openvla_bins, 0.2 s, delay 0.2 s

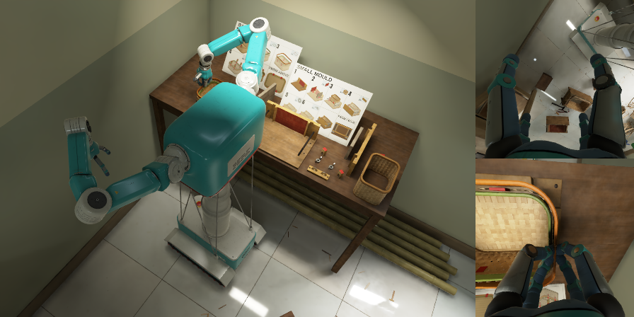R -183 -400 1954, -11 53 84, -25 -83 50, 0, tips 0 -6 121, 8 0 121, 0 7 121, -7 0 121. L -558 22 1401, -6 60 80, 58 -63 51, 126, tips 0 73 123, 73 0 123, 0 -73 123, -73 0 123. Base. Camera 1461, 6 -60 -80

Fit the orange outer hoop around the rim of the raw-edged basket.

128 128 128 128 128 128 16 128 126 128 130 128 128 128 130 128 126 128 128 128 128 128 128 128 128 255 128 128 128 128 128 128 128 128 128 128 128 128 128 128 128
